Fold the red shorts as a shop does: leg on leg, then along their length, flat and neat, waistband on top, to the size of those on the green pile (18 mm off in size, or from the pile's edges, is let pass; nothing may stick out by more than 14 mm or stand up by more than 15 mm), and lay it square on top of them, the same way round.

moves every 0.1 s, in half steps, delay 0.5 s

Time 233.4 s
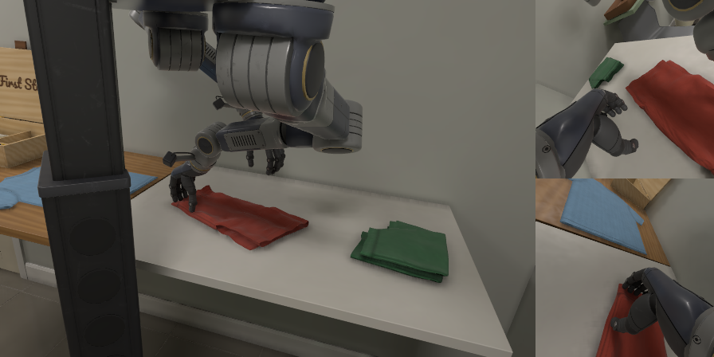C522 R449610478499600502432498573060t515509624i521585626m504584625r488585622l472587609e534539422 L500587497500600500428500569060t515490624i521416625m504415625r488415622l472413609e420492522

hold
R501508496
R501510496
R499512496t501501500i500500499
hold
R501512496t502501500m500501500
Rt502502500
R501514496m500502501
Rt502502501i500500501
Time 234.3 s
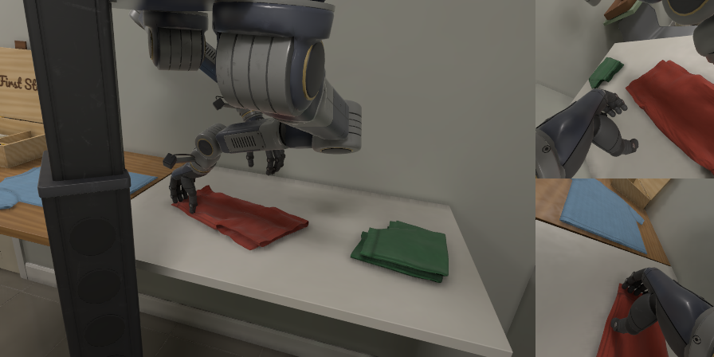C522 R449611478499600502432498573060t514509624i521584626m504584625r488585622l472587609e534539422 L500588496500600500428500569060t515490624i521416625m504415625r488415622l472413609e420492522

Rm499502501
Rt502503501
Rm499503501
Rm500503501
Rt502503500
hold
Rt502504500
R499500496
R501498494498502501500m500503501
R502494492
R505482489
R510474486t501500500
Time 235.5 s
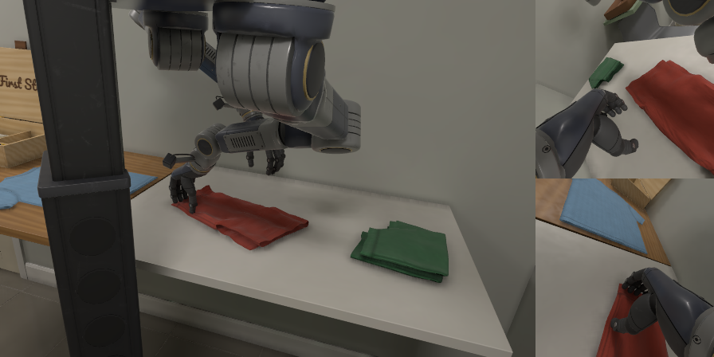C522 R449611479499600502432498573061t515508624i521584626m504584625r488585622l472587609e534539422 L500588496500600500428500569060t515490624i521416625m504415625r488415622l472413609e420492522

R515474481t500498500m500498499
R516480477t499498500
R516488477t499498500
R511494482
R505498489
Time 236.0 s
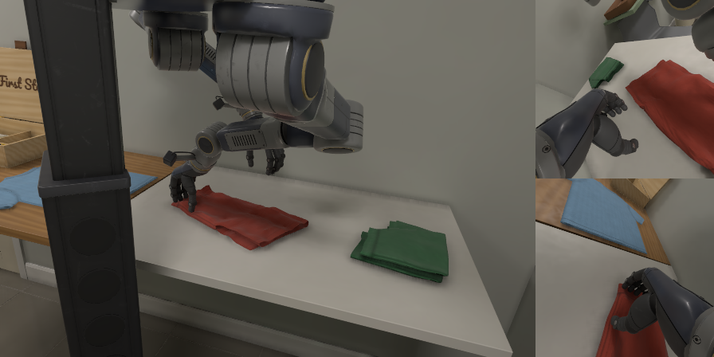C522 R450609477499600501432498574059t516512624i521585626m504587626r488585622l472587609e535539422 L500588497500600500428500569060t515490624i521416625m504415625r488415622l472413609e420492522

hold
hold
hold
R499512498e495500503
R497526497e491506502
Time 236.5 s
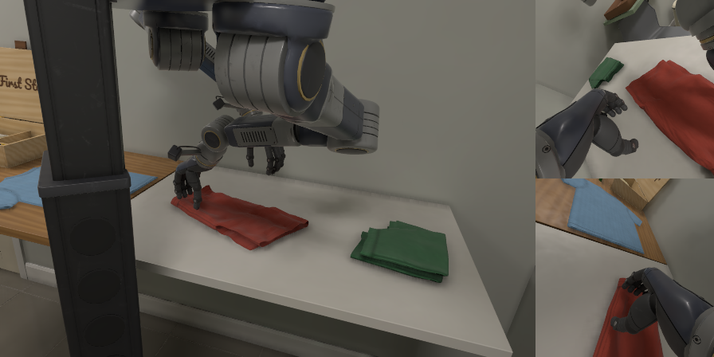C522 R454605473498600501433498574060t516510624i521584626m504585625r488585622l472587609e541538418 L500587497500600500428500569060t515490624i521416625m504415625r488415622l472413609e420492522

R497528497
R500524500
R500520498
R499516498
R499512496
R501514496
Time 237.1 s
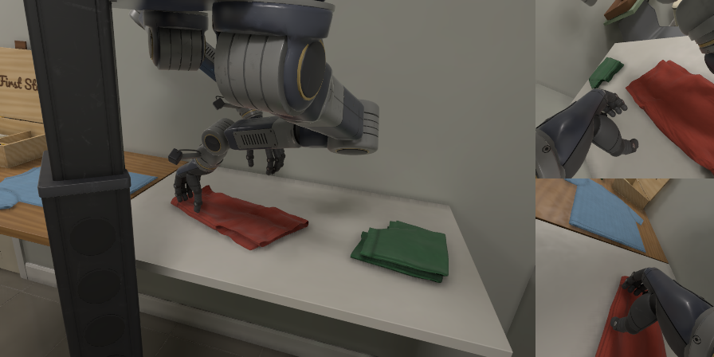C522 R454608472499600501432498574060t516510624i521584626m504585625r488585622l472587609e540538418 L500587497500600500428500569060t515490624i521416625m504415625r488415622l472413609e420492522

hold
hold
hold
R501512494m500501501
R501504494
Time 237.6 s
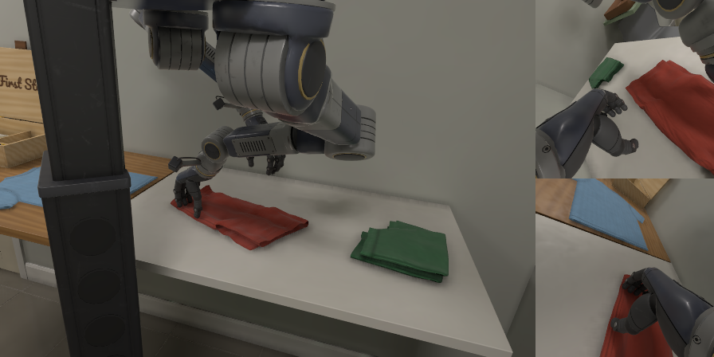C522 R453611473498600501433498574061t515509624i521584626m504584625r488585622l472587609e539540418 L500587496500600500428500569060t515490624i521416625m504415625r488415622l472413609e420492522

R501492494
R504478493t501501500
R509466490
R517468481e524480494
R525480473t500499500
R530496468
R528508470
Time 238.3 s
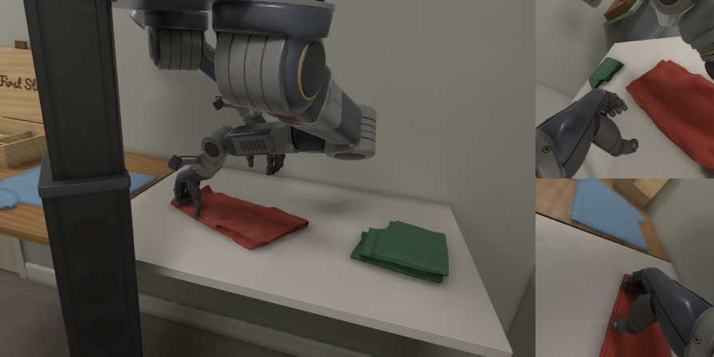C522 R454610472499600501432498574060t515510624i521585626m504585626r488585622l472587609e540540418 L500588497500600500428500569060t515490624i521416625m504415625r488415622l472413609e420492522

R518518478
R509524488
R503526495
R500524498
R500518498
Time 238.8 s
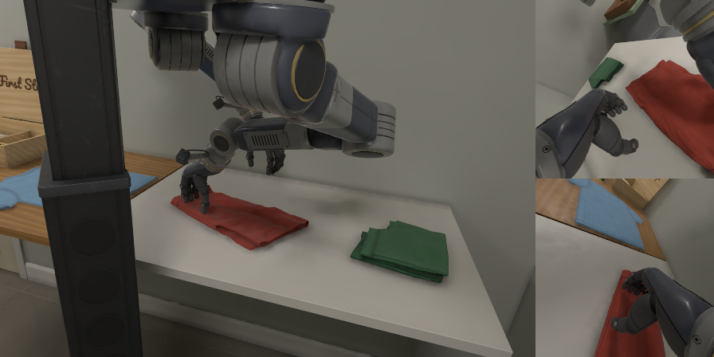C522 R460605467498600501433498574060t515509624i521584626m504585626r488585622l472587609e547537414 L500587497500600500428500569060t515490624i521416625m504415625r488415622l472413609e420492522

R499512496
R499512496t500501500
R499514496
Rm500500499
hold
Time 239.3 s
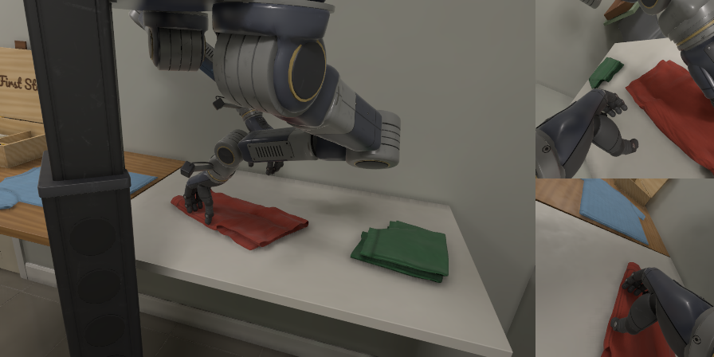C522 R462611465498600501433498574061t515509624i521584626m504585626r488585622l472587609e548541410 L500587497500600500428500569060t515490624i521416625m504415625r488415622l472413609e420492522

hold
R501510496t501502501e500498502
R501502496m500500501
R501492496
R505478495t501502500
R512466495t501501500
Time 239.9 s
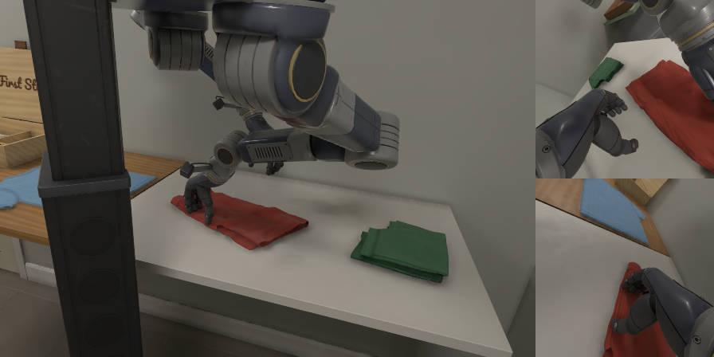C522 R462611465499600501433498574061t514508624i521584626m504584625r488585622l472587609e548541410 L500588496500600500428500569060t515490624i521416625m504415625r488415622l472413609e420492522

R523462491t500499500
R533466490
R540474489
R538482489e529468482
R522490493e517480490
